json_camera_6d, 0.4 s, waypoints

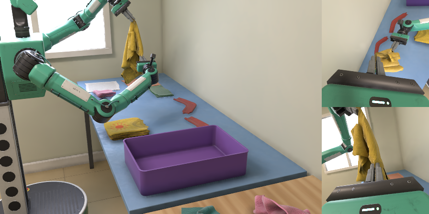R -113 -292 2017, -31 -59 75, 94 -9 32, 3. L -169 -520 2000, 68 71 17, -66 69 -29, 4. Base. Camera 740, -2 -94 -34
{"right": {"position": [-0.113, -0.292, 2.017], "rotation": [0.121, -0.804, -0.582, 0.943, -0.090, 0.320], "gripper": 0.003}, "left": {"position": [-0.169, -0.520, 2.000], "rotation": [0.329, -0.087, -0.940, -0.657, 0.694, -0.294], "gripper": 0.004}, "base": [0.000, 0.000, 0.000]}

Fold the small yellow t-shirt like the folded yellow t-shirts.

{"right": {"position": [-0.109, -0.315, 1.994], "rotation": [0.270, -0.858, -0.437, 0.914, 0.087, 0.395], "gripper": 0.002}, "left": {"position": [-0.165, -0.514, 2.027], "rotation": [0.267, -0.169, -0.949, -0.685, 0.659, -0.310], "gripper": 0.001}, "base": [0.000, 0.000, 0.000]}
